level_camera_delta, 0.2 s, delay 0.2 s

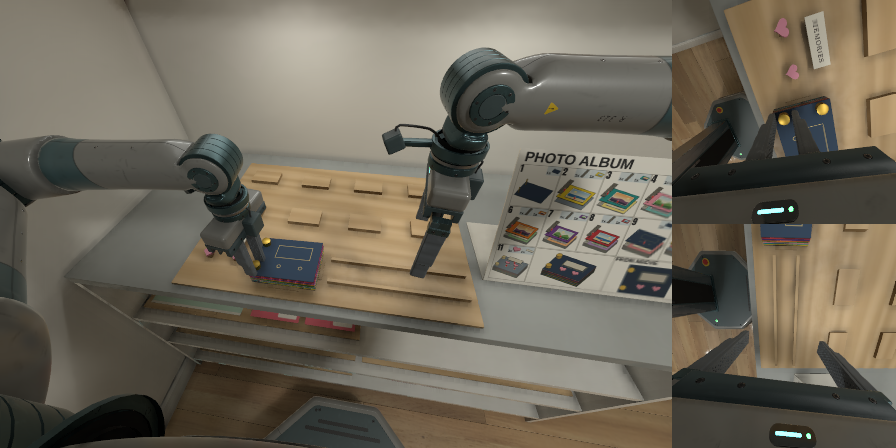R 159 360 293, 0 100 1, 28 -1 96, 128. L -182 468 314, 0 100 0, 27 0 96, 30. Base. Head 9 47. Camera 527, 0 73 68, 100 0 0

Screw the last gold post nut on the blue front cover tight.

R500500500 L500500500500498500484 B500500500
